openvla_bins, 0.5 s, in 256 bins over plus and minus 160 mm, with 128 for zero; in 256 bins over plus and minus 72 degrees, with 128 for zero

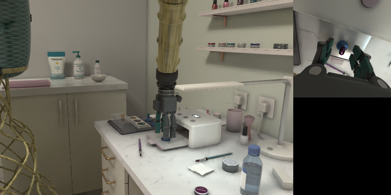R 73 135 993, -1 98 22, 41 20 -89, 58. Camera 394, 1 -98 -22

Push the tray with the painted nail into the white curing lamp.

74 135 104 128 128 128 132
